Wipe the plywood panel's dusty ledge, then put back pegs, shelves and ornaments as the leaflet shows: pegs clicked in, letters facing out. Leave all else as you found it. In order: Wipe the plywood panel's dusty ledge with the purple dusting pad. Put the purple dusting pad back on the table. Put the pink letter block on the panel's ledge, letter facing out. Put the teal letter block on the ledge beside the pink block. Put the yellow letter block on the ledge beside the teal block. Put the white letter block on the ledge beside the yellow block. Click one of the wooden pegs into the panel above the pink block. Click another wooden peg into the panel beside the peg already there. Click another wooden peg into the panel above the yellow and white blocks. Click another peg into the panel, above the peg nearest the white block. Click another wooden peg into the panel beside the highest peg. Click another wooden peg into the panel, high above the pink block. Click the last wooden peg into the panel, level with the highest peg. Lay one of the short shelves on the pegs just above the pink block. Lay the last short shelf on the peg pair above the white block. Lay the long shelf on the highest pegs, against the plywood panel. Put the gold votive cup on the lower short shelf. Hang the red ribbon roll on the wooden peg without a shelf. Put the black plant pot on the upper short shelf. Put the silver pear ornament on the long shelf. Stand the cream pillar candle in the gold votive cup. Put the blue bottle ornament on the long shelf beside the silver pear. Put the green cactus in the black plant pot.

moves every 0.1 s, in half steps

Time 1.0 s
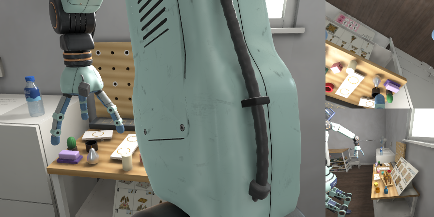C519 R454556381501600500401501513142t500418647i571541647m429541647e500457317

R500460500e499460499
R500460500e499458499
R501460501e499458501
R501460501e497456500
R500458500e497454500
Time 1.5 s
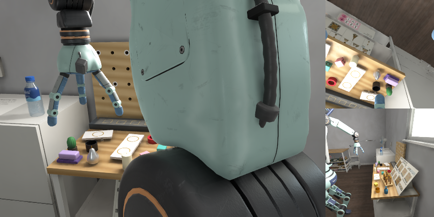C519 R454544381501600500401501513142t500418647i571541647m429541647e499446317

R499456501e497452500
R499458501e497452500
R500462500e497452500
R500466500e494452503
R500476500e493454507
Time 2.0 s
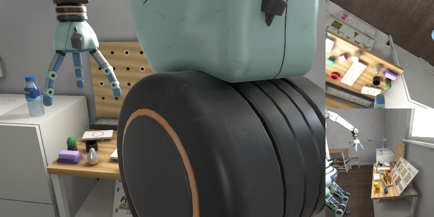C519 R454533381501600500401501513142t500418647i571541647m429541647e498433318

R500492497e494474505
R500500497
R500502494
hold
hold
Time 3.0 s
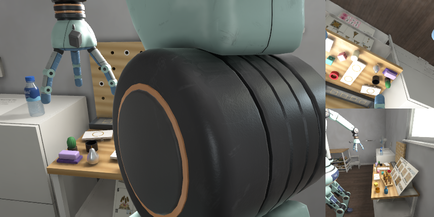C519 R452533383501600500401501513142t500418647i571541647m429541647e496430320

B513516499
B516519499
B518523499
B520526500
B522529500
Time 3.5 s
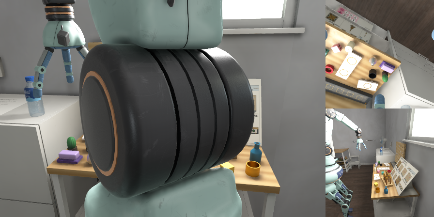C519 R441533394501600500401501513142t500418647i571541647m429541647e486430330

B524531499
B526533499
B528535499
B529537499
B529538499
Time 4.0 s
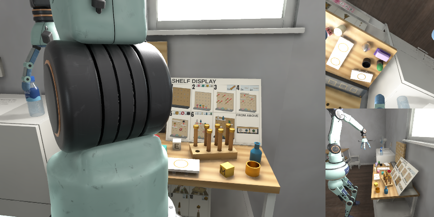C519 R425533412501600500401501514142t500418647i571541647m429541647e470430347

B530539499
B530539499
B530538499
B530538499
B529537499
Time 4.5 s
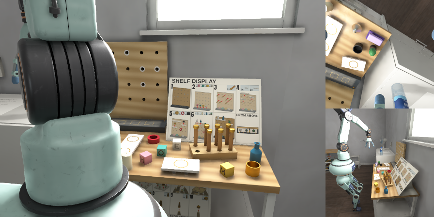C519 R407533431501600500401501514142t500418647i571541647m429541647e452430366

B528536499
B526534499
B524531500
B523529500
B521527499
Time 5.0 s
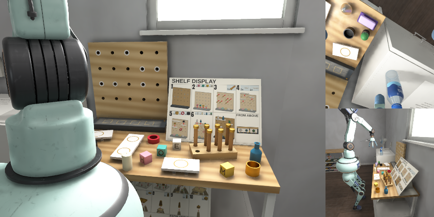C519 R392533447501600500401501514142t500418647i571541647m429541647e436430382

B519524499
B516520500
B513517500
B510514499
B507510499
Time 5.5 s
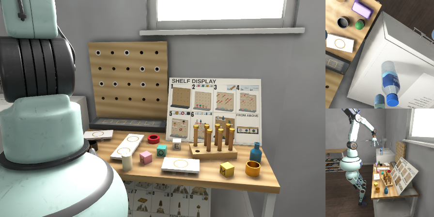C519 R383533456501600500401501515142t500418647i571541647m429541647e427430392

B505505500
hold
hold
hold
hold
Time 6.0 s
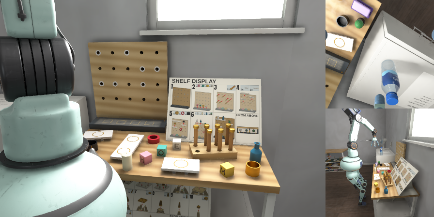C519 R383533456501600500401501515142t500418647i571541647m429541647e426430393

hold
hold
hold
hold
R507518505500510497500t500508500i493496500m507496500
R515538511499524493500t500512500i490494500m510494500
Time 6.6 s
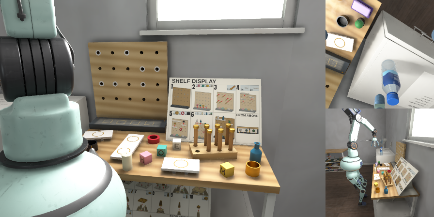C519 R384534457501600500402501517142t500420647i569540647m431540647e426430394

R525564518499538490500t500511500i490495500m510495500
R532584523501550486500t500508499i491495499m509495499
R539598519502560485500t500506500i491495500m509495500
R542602513504560483500t500505500i491494500m509494500
R545606508505560485500t500506500i490494500m510494500
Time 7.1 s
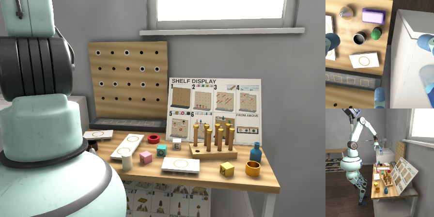C519 R393557461513599497421513560110t500435647i553531647m447531647e419437408

R545608502505562485500t500507500i490494500m510494500
R538604497508562488500t500508500i490494500m510494500
R533600494509562492500t500508500i490495500m510495500
R519596494510562496500t500508500i496498500m504498500
R507592493511564500500t500508500i496498500m504498500
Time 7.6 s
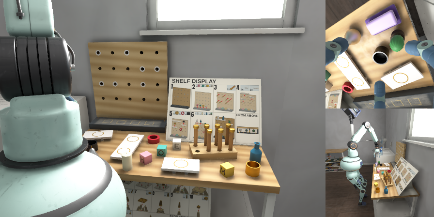C519 R402585461520598492469514594081t500446647i540523647m460523647e413451424

R502584490510560502500t500509500
R500574489508556503500t500501500i495497499m505497499
R502554490506542503500t500509499i485491497m515491497
R502536493506528503500t500504499i496498499m504498499
R500516497504514502500t500503500i504502501m496502501
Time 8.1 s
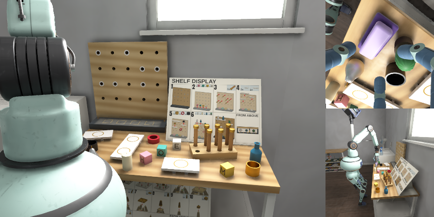C519 R403603458514599491513507599058t500457646i530517645m470517645e411461433

R500506497
hold
hold
R506514497
R510532493499498499500
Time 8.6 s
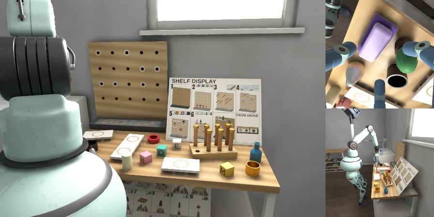C519 R403605458514599492515506599071t500456647i537522647m463522647e411463434

R510542493
R509544495501500499500
R507542496501500499500
R507536496
R504520499
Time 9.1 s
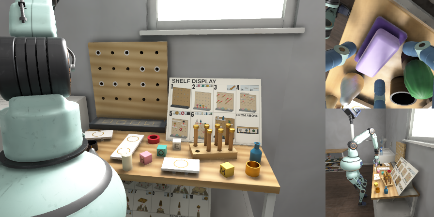C519 R405616456515598491514506599071t500456647i537522647m462522647e409471439

hold
hold
hold
Rt500512500i489494500m511494500
hold
Rt500512500i489494500m511494500
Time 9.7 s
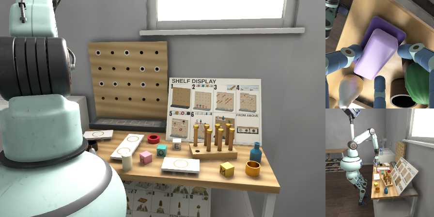C519 R406617456515598492514506599052t500466647i530518647m471517647e409472440

Ri495497500m508496500
Rt500506498i493494497m507496497
Rt500512495i485489493m513491493
Rt500518492i480486489m517488490
Rt500515494i485490492m516489492
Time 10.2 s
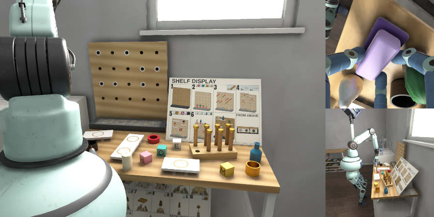C519 R406617456515598492514506599033t500471645i517513643m483513643e409472440

R500490500t500517494i485489493m515489493
R500472500t500517494i491490496m508490496
R500454497499500499500i492491496m507491496
R502444496496498498500
R499436499490494498500
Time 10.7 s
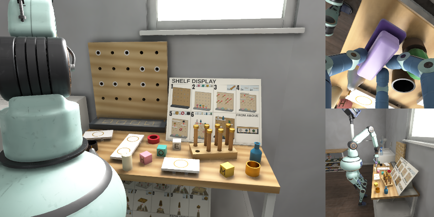C519 R406606456516598490513508599022t500474645i510511641m490511641e411465436

R494428500480486496500
R488430522478472496500
R481444561484460504500t500516494i492491495m509491495
R483462597494452508500
R492482616504448507500
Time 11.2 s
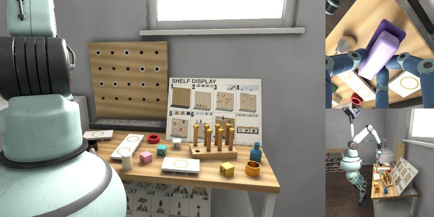C519 R402591471519597485480519596020t500475645i510511641m490511641e413460433

R502502620508446506500
R506520619507440505500t500516494m507491495
R511532618504436504500
R511540615503436503500t500515494i494491496m506491496
R508538618506436503500t500514494i495492496m505492496
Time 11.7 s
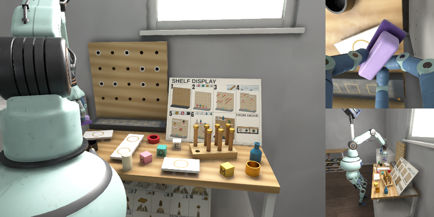C519 R405598503519598498431515570020t500475645i510511641m491511642e414475443

R504530619508438503500t500513495i496492497m504492497
R502522615510442502500t500512495i497493497m503493497
R500518609510446502500t500512496i497494498m502493498
R496516596508452503500t500511496i498494498m502494498
R492516580507458505500
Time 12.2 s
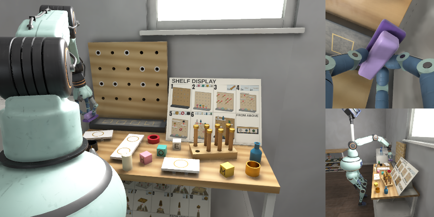C519 R404603531514598511405510529021t500475646i510511642m490511642e415495451

R492514559507468505500t500511496i499494499m501494499
R491512538504478504500t500510496i500495499m500495499
R492508521503486503500
R497506508t500509496i500495499m499495499
Rt500509497i501496500
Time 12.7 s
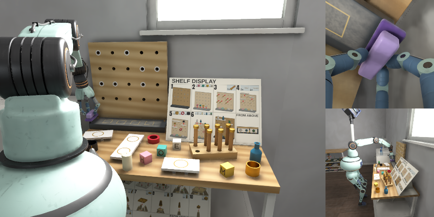C519 R403605539509598515401507514022t500474646i511511642m489511642e416505454

R500502500501500501500
Ri500495499m500495499
hold
R501504499
R503510500
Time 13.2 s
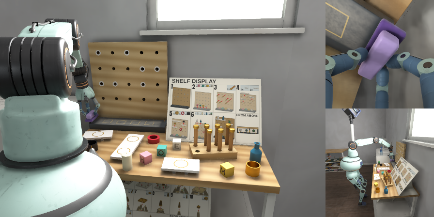C519 R403606539508598516401506514022t500474646i511511642m489511642e416505454

R503516500
R503516500
R503512500t500509497i501496500m499496500
R501508501
R511506498
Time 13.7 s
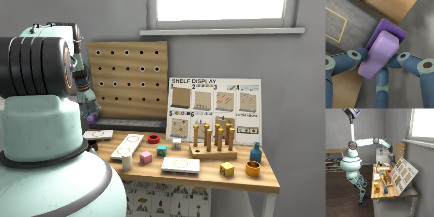C519 R403609539508598516401506514023t500474646i511511643m489511643e417508454

R530506494
R557506491
R578506488t500508497i502495500
R595506485t500507497m499495499
R603506484i503495500
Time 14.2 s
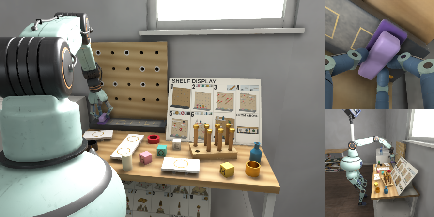C519 R422610536508598516401506514023t500474646i511512642m489512642e425500455

R605506484
R607506483499502499500t500509497i500493499m501493499
R610506483t500511496i497492497m504492497
R607506483t500512495i497491497m505492496
R610506483t500514495i496491497m506491496
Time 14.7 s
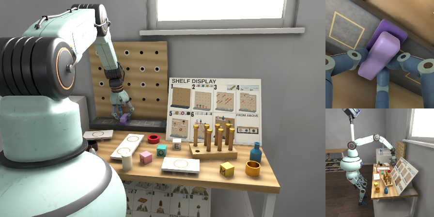C519 R450610532509598516401506515022t500475646i510512642m490512642e440494454

R610506483m505491497
R610506483
R610506483
R605506484t500512496i497491498
R598506486t500511497i498492499m503492498
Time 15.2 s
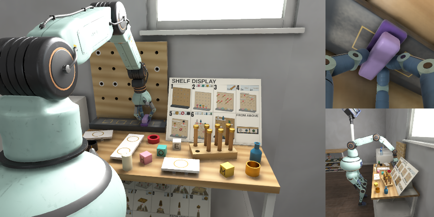C519 R478610528509598516401506515021t500476646i510512642m490512642e455494452

R584506488t500510497i499492499m502493498
R567506490t500508497i501493500m501494499
R551506491t500506498i503494501m499495500
R537506493t500505498i505496501m497496501
R509506498t500504499i506496502m496497501
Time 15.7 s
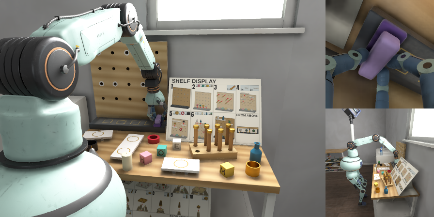C519 R491610526509598516401506515023t500475646i511512643m489512643e464495451

R480506502t500503499i506497502m495497501
R449506506
R420506511t500507498
R403504513t500509497i501497499m499497500
R395504516t500510497i499496499m501496500
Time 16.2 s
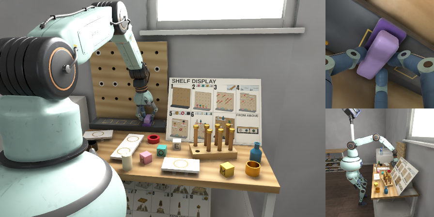C519 R474610528509598515401507515026t500472647i514511644m487511643e456493452

R392506515t500511496i498496498m501496499
R392504515i498495498m502495498
R392504515m501496499
R389502515i499495499
R390504514t500512496i498495498m502495498
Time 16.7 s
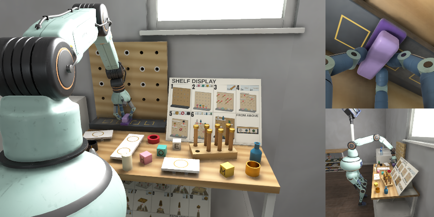C519 R446610533509598515401507515025t500473647i513511644m488511643e441494454

R389504515
R392504515i498494498
R390504517
R396504514m503495498
R403504513
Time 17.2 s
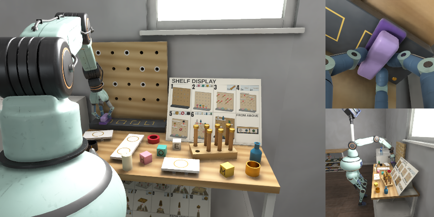C519 R418610537510598515401507515024t500473647i513511643m488511643e426501455

R415504511
R430504510
R449504506
R464504506i497495498m501495499
R479504503
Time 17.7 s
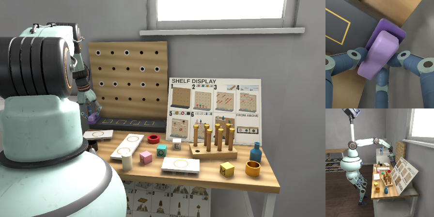C519 R404610539509598516401507515024t500473646i513511643m488511643e417508454

R490504501
hold
hold
hold
R499484496t500510497i498495499
R500466489
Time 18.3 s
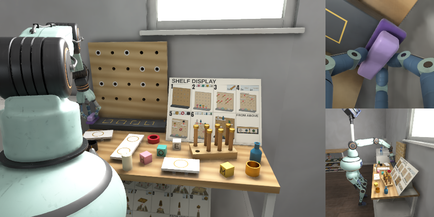C519 R403609538509598515401507515024t500473647i513511643m488511643e416507454

R507458469496512498500
R515464445493526495500t500509497i499495499m500496499
R516474420490544495500t500508497i500496499m499497500
R511482400490556495500i501497499m498497500
R505484387490564495500t500507498i502497500
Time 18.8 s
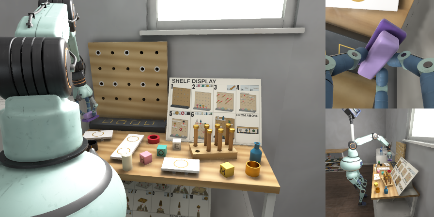C519 R406600522515599507410511543025t500473647i513512644m487511644e416488449

R499480381492568494500
R495476379493570495500i500496499m500496499
R491472381495572494500t500508497
R486470385496572496500m500497500
R481470385497570494500
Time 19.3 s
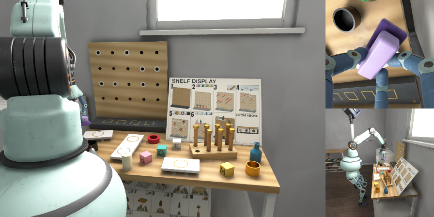C519 R405594490519598493454515588025t500473647i513512644m487512643e414468439

R484482379495566494500
R490500374492560494500
R502526378495554491500
R513546393500546492500
R520568436513534496500
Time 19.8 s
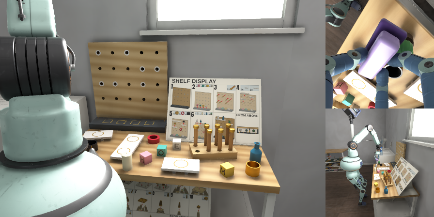C519 R404597458518597482506518598026t500473647i513512644m487512644e412460432

R518578481521518502500
R508572500515508505500
R501558504508502503500
R500546503
R500536500
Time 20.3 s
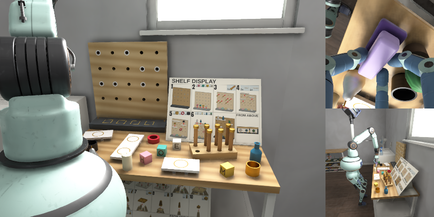C519 R406614456515598491514506599026t500473647i513512644m487512644e410470439

R500520500
R500506500501500501500
R500500500
hold
Rt500506498i500497500
